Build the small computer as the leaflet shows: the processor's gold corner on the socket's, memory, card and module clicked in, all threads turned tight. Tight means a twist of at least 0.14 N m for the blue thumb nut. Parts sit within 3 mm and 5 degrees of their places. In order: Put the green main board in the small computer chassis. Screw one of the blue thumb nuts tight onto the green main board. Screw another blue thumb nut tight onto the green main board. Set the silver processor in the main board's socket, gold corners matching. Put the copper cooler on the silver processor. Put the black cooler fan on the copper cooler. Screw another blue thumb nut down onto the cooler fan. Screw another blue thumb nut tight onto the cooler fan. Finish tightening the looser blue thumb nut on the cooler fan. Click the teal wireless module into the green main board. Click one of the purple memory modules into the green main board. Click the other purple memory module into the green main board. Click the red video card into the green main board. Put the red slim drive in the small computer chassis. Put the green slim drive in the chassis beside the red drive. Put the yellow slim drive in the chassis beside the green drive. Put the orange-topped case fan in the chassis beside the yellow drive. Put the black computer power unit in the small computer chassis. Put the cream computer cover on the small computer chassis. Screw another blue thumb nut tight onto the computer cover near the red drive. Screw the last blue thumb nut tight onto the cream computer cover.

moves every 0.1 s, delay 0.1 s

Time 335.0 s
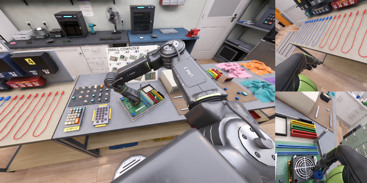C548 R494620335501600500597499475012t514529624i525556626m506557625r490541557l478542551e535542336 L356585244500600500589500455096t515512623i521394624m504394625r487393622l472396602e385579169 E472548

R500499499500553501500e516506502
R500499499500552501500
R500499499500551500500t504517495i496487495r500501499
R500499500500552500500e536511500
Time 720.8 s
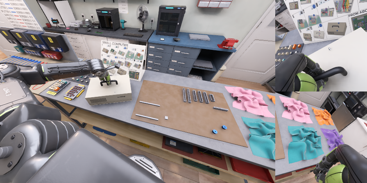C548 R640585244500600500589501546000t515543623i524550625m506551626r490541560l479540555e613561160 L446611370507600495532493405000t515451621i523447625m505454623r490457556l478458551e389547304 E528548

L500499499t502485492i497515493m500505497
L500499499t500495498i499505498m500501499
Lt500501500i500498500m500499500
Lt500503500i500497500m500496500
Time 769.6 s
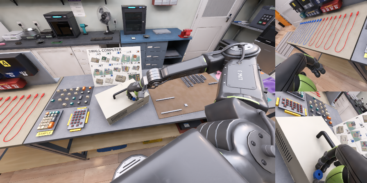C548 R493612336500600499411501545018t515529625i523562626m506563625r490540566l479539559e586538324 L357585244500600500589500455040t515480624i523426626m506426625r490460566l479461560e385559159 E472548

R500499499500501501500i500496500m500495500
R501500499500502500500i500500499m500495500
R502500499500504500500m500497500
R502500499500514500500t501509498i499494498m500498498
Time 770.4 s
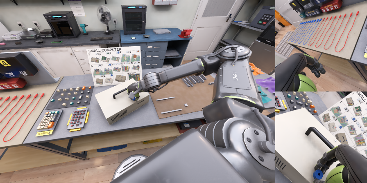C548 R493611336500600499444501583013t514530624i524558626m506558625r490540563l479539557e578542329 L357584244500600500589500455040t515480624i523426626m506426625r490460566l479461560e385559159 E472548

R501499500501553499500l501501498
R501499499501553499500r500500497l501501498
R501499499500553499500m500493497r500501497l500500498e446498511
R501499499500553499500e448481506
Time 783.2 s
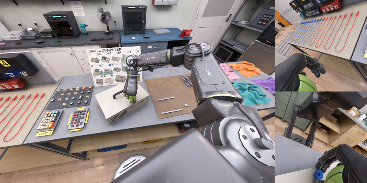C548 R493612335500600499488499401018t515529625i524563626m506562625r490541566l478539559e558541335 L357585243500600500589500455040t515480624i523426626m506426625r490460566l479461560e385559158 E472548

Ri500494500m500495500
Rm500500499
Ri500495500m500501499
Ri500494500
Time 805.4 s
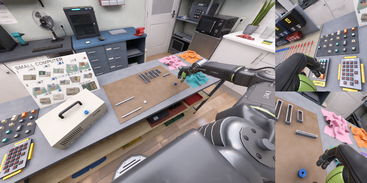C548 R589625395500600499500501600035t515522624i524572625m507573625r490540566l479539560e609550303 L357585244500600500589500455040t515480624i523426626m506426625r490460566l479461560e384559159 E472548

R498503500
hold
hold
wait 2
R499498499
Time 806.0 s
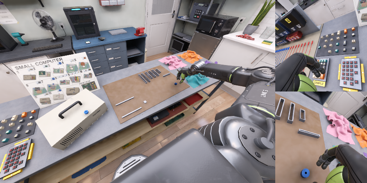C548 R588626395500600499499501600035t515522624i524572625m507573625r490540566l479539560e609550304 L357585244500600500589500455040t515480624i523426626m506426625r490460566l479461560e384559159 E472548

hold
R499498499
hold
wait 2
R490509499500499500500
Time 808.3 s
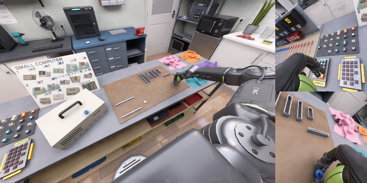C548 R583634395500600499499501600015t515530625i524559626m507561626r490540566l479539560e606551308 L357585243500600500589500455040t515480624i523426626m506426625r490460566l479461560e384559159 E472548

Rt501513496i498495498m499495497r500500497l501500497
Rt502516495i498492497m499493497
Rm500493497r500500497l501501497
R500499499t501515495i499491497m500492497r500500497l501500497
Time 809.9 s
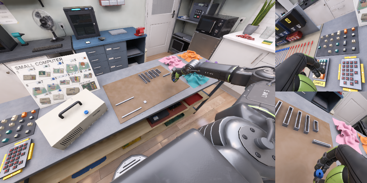C548 R570620391500600499484501599012t515532624i524559625m506561625r490541557l478541551e609549304 L357585244500600500589500455040t515480624i523426626m506426625r490460566l479461560e384559159 E472548

R455475485500485500500
R454476484500485501500
R455479484500485501500
R460482486500487500500
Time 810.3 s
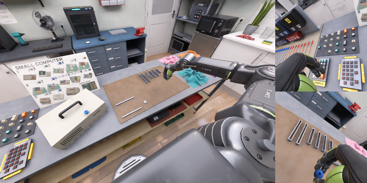C548 R550609384500600500462500593012t515532624i524559625m506561625r490543556l478542551e608548306 L357585244500600500589500455040t515480624i523426626m506426625r490460566l479461560e384559159 E472548

R469486489499490500500
R481491493499494501500
R492496497
hold
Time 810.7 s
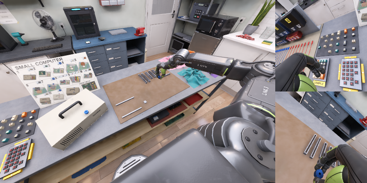C548 R538604381500600499451501587012t515532624i524559625m506560625r490543556l478542551e606547308 L357585244500600500589500455040t515480624i523426626m506426625r490460566l479461560e385559159 E472548

hold
hold
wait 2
R501500500
hold
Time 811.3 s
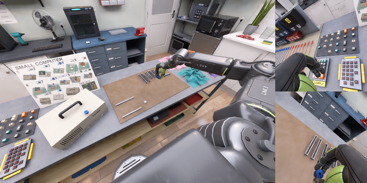C548 R538605381499600499451500587012t515532624i524559625m506560625r490543556l478542551e605547308 L357585244500600500589500455040t515480624i523426626m506426625r490460566l479461560e385559159 E472548

hold
hold
B500504505
B502514518
R499498498 B503528535
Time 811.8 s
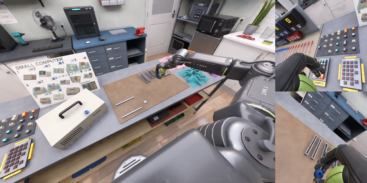C548 R538605381499600499451500587012t515532624i524559625m506560625r490543556l478542551e602547309 L356584243500600500589500455040t515480624i523426626m506426625r490460566l479461560e383559157 E472548

R495497497501500499500 B504540550
B504546558
B504545557
Ri498491497 B503539549
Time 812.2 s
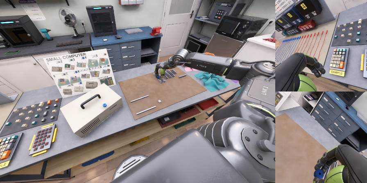C548 R538604380500600500451500587012t515532624i524559625m506560625r490543556l478542551e602547309 L356586243500600500590500455040t515480624i523426626m506426625r490460566l479461560e384559155 E472548

B503527534
B501512516
R508502503 B502508511
B506516523
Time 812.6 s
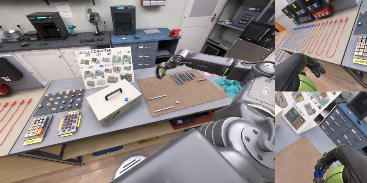C548 R540604381500600500451500587012t515532624i524559625m506560625r490543556l478542551e607547309 L358585244500600501589500455040t515480624i523426626m506426625r490460566l479461560e386559159 E472548

B512529541
B515539553
B516544558
B515542555
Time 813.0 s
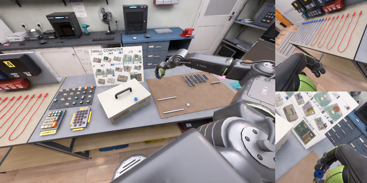C548 R537605380499600500451500587012t515532624i524559625m506560625r490543556l478542551e599547310 L355585243500600500589500455040t515480624i523426626m506426625r490460566l479461560e382559154 E472548

R505499499500500500500 B512534545
R511501499 B508521530
B503508512
hold
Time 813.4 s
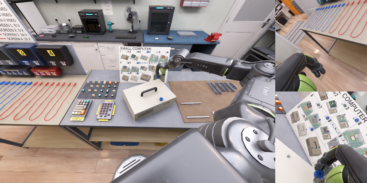C548 R540604381501600500451500587012t515532624i524559625m506560625r490543556l478542551e609547308 L358586244501600501589500455040t515480624i523426626m506426625r490460566l479461560e388559159 E472548

hold
hold
hold
hold
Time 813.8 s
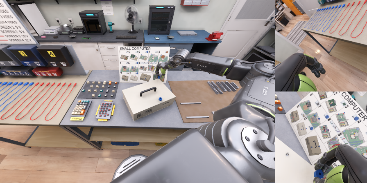C548 R538605381500600499451500587012t515532624i524559625m506560625r490543556l478542551e604547308 L356584243500600500589500455040t515480624i523426626m506426625r490460566l479461560e383559158 E472548

hold
hold
hold
R485497494500495500500
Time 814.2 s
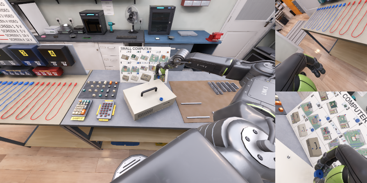C548 R538605381500600500451500587012t515532624i524559625m506560625r490543556l478542551e606547308 L357585244500600500589500455040t515480624i523426626m506426625r490460566l479461560e385559159 E472548

R467494488500489500500
R456493484500486500500
R456495484500486500500
R472505489500490500500
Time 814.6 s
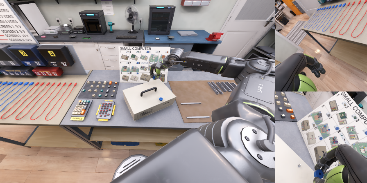C548 R524603376500600500437500578012t515532624i524559625m506560625r490543556l478542551e600546314 L357585243500600500589500455040t515480624i523426626m506426625r490460566l479461560e385559159 E472548

R489514495
R499512499
hold
hold
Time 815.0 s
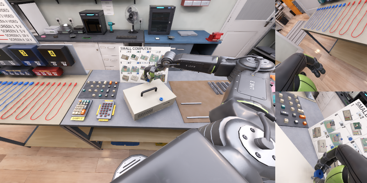C548 R518607374500600499432501574012t515532624i524559625m506560625r490543556l478542551e598546316 L357585243500600500589500455040t515480624i523426626m506426625r490460566l479461560e385559159 E472548

hold
Rt503515496i498490497
hold
R501501499
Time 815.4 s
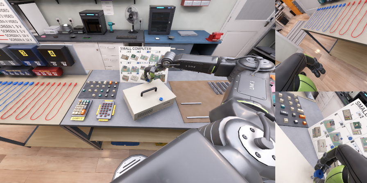C548 R519607374500600499432500574012t515532624i524559626m506560625r490543556l478542551e598546316 L357585244500600500589500455040t515480624i523426626m506426625r490460566l479461560e385559159 E472548

R501506499500499500500
R500508499
R500507499
R500506499
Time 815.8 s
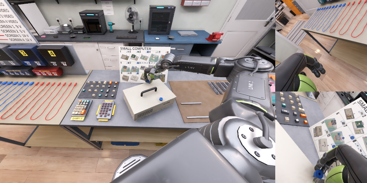C548 R518610374500600499432501573012t516532624i524559626m506560625r490543556l478542551e598547316 L357585243500600500589500455040t515480624i523426626m506426625r490460566l479461560e385559159 E472548

R500504499
R501502499
hold
hold
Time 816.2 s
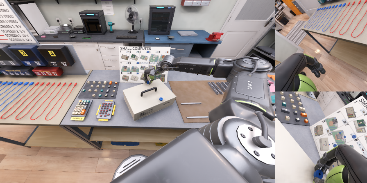C548 R518611374500600499432500573012t515531625i524558626m506559625r490543556l478542551e598548317 L357585244500600500589500455040t515480624i523426626m506426625r490460566l479461560e385559159 E472548

R501500499500513499500t501516495
R500500499500526499500
R500500499500536500500
R501500499500544500500
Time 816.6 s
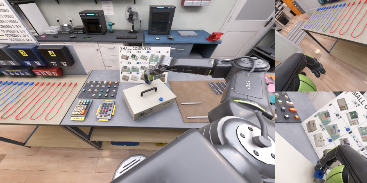C548 R518611374500600499461501592012t514532624i524558626m506560625r490543556l478542551e595548319 L357585244500600500589500455040t515480624i523426626m506426625r490460566l479461560e385559159 E472548

R501500500500547500500
R501500500500548500500
R501500500500549499500
R501500500500550499500e457497522
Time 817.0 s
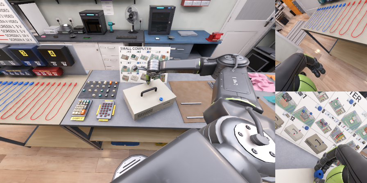C548 R519611374500600500532500595012t514532624i524558626m506560625r490543556l478542551e583548327 L357585244500600500589500455040t515480624i523426626m506426625r490460566l479461560e385559159 E472548

R501500499500550499500
R501500499499549499500
R501500499499549500500t504516495e460497513 Le500499500
R502500499499549500500e459484510
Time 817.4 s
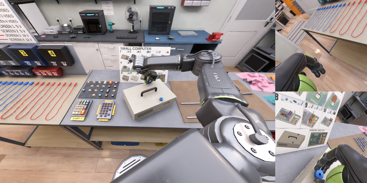C548 R519611374500600500588500547012t514532624i524558626m506560625r490543556l478542551e565548334 L357585243500600500589500455040t515480624i523426626m506426625r490460566l479461560e385559159 E472548

R502500499499550500500e460479507
R502500499500549500500e463485505
R501499499500549500500e468493503
R501499499500549500500
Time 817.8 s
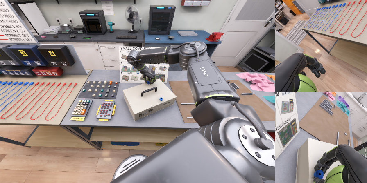C548 R519611374501600500596499473012t515532624i524558626m506560625r490543556l478542551e550541336 L357585243500600500589500455040t515480624i523426626m506426625r490460566l479461560e385559159 E472548

R501500499500548501500
R501500499500548501500
R501499499500543500500
R501500499500536500500
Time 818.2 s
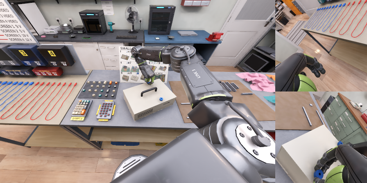C548 R519611374501600500555499417012t515532624i524558626m506560625r490543556l478542551e545547337 L357585243500600500589500455040t515480624i523426626m506426625r490460566l479461560e385559158 E472548

R501500499500521501500
R501499499500507501500
hold
hold
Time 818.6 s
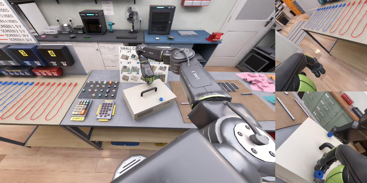C548 R519611374500600499538499408012t515532624i524558626m506560625r490543556l478542551e546548337 L357585243500600500589500455040t515480624i523426626m506426625r490460566l479461560e385559158 E472548

R501500499500499500500t502509498i498495498m500497499
R501501498500497500500t500501500i500499500m500499500
R501501498500487500500t500498500i500502500m500502500
R501501498500474500500t500497500i500504500m500504500
R501501499500462500500t500494500i500510500m500508500r500499502l500499501
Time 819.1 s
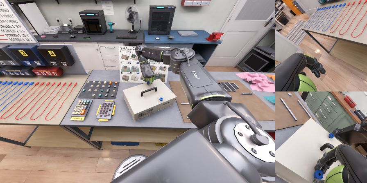C548 R519612373500600499551499414016t515529625i524560626m506561625r490543556l478542551e546547337 L357585243500600500589500455040t515480624i523426626m506426625r490460566l479461560e385559158 E472548

R502499500500455500500t500495499i500509500r500497503l501498503
R502499500501453500500t500498499i500505500r500498506l501498506
R502499500501451500500t500501500r500499505l500500504e514483498
R502499500500451500500l500500503
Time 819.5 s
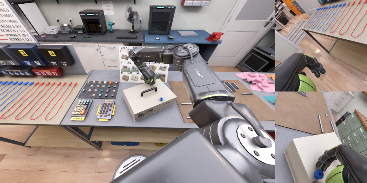C548 R519612373500600500594500466028t515524624i524568626m506568625r490541561l479540555e551541336 L357585243500600500589500455040t515480624i523426626m506426625r490460566l479461560e385559158 E472548

R502498500500452500500r500500502l500500502
R501499500500452500500r500500502
R501499500500452500500r500500502l500500502
R501499501500452500500r500500502
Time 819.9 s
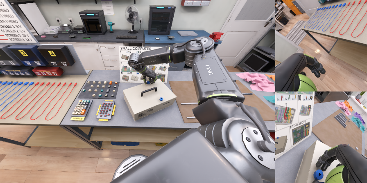C548 R519612374500600500592500539027t515526625i524568626m506568625r490541564l478540558e562536334 L357585243500600500589500455040t515480624i523426626m506426625r490460566l479461560e385559158 E472548

R501499500500452500500
R500500499500452500500l501499501
R500500500500451500500r500500501e544509483
R501499500500451500500
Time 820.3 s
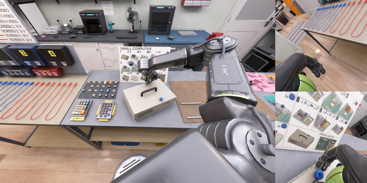C548 R519612374501600499541500591027t515526625i524568626m506568625r490541566l479539560e579537328 L357585243500600500589500455040t515480624i523426626m506426625r490460566l479461560e385559159 E472548

R501500500500452501500e542515478
R500499500500454501500
R501499500500455501500
R501499500500459501500
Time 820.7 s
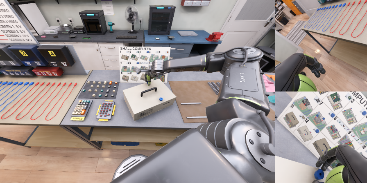C548 R518612374501600499469501595027t515526625i524568626m506568625r490540566l479539560e593542320 L357585244500600500589500455040t515480624i523426626m506426625r490460566l479461560e385559159 E472548

R501499500500465501500
R501499501500478501500
hold
R501499499
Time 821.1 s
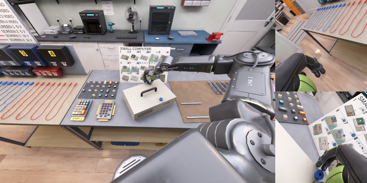C548 R518612374500600500432500573027t515526625i524568626m506568625r490540566l479539560e596542318 L357585243500600500589500455040t515480624i523426626m506426625r490460566l479461560e385559159 E472548

R501499499500500500500
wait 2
Rt500505500i500495500m500497500
R501499499500501500500t500506500i500494500m500495500
R501499499500502500500t500506500i500494500
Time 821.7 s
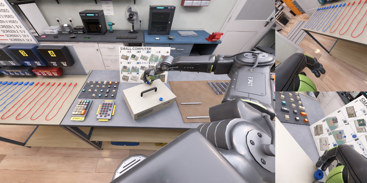C548 R518612374500600500432500573023t515527625i524566626m506566625r490540566l479539560e596542318 L357585244500600500589500455040t515480624i523426626m506426625r490460566l479461560e385559159 E472548

Rt500500499i500494500m500495500
R500499500500501500500i500494500m500495500
R500499500500502500500i499493499m500495500
Ri499499499m500495500
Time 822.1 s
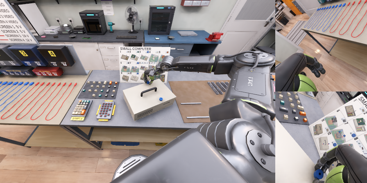C548 R518612374500600500434501575017t515527624i524559626m506560625r490540566l479539560e596542318 L357585244500600500589500455040t515480624i523426626m506426625r490460566l479461560e385559159 E472548

R501499499500503500500t500501500m500495500
R502499499500513500500t500506499i499496499m500499499
R502499499500525500500t501512497i499492498m500497497r500500497l500500498
R501499499500536500500t502514496i499491497m500495496l501500497
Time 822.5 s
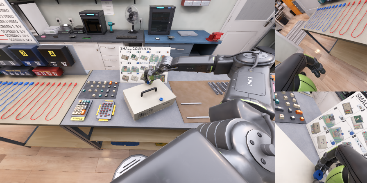C548 R518612374500600499446501584015t514528624i524558626m506559626r490540566l479539560e595542318 L357585243500600500589500455040t515480624i523426626m506426625r490460566l479461560e385559158 E472548

R501499499500545500500t502512497m500494497r500500497
R501499500500549500500t503513497i498490497m500494498r500500497l501500497
R501499500500548500500t503514496m500493497r500500497
R501499499500548500500t504516496r500500497l500500498
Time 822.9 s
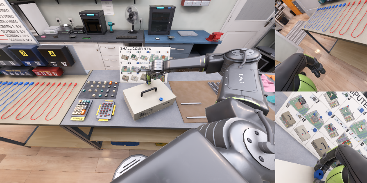C548 R519612374500600499510501599012t514529624i525557625m506557625r490540562l479539556e584542326 L357585243500600500589500455040t515480624i523426626m506426625r490460566l479461560e385559159 E472548

R501499499500549500500r500500497l500500498
R501499499500549500500t504516495l500500498e458497517
R501499499499549500500r500501497l500501498
R501499499499549500500
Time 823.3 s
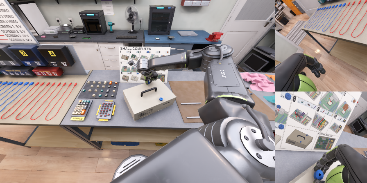C548 R519612374500600500574500567012t513529624i525556626m506557625r490540559l479539553e567541333 L357585244500600500589500455040t515480624i523426626m506426625r490460566l479461560e385559159 E472548

R501499499499549500500e463502509
R501499498499549500500t505516495r499501499l500501499e465495506
R501499499500549500500e467495504
R501499499500549500500e471500503
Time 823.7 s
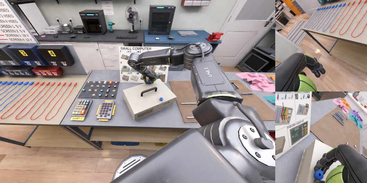C548 R520612374501600500600499498012t514530624i525556626m507557625r490541557l478541552e552541336 L357585243500600500589500455040t515480624i523426626m506426625r490460566l479461560e385559158 E472548

R500498499500548501500t505516495i497491496r500501499l500501499
R500498499500548501500
R501499500500547501500
R501499500500542501500
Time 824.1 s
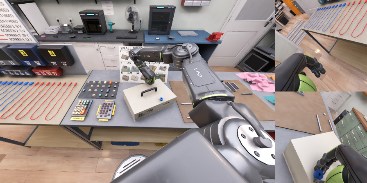C548 R519612373501600499573499431012t515530624i524557626m506557625r490542556l478542551e546546337 L357585243500600500589500455040t515480624i523426626m506426625r490460566l479461560e385559158 E472548

R501498499500534501500
R501498499500520501500
Rt504513497i498490497m499495498r500501500
Rt504514496
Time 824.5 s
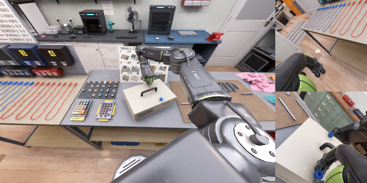C548 R519612373500600499539499408012t515530624i524557626m506557625r490542556l478542551e546548336 L357585243500600500589500455040t515480624i523426626m506426625r490460566l479461560e385559158 E472548

R501498500501500500500
hold
hold
R501499499500499500500t503511497i498492497m500496498
R501499499500497500500t501504499i499497499m500498499
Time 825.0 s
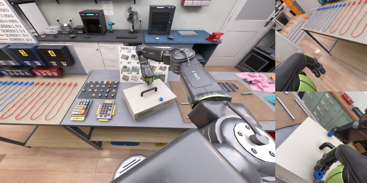C548 R519612373501600500539499408012t515530624i525557626m506557625r490543556l478542551e546548337 L357585243500600500589500455040t515480624i523426626m506426625r490460566l479461560e385559158 E472548

R502499500500487500500t500499500i500501500m500501500
R502499500500475500500t500497500i500503500m500503500
R502499500500463500500t500495500i500505500m500505500
R502499500500455500500t500493500i500512499m500510500r500498503l500498504
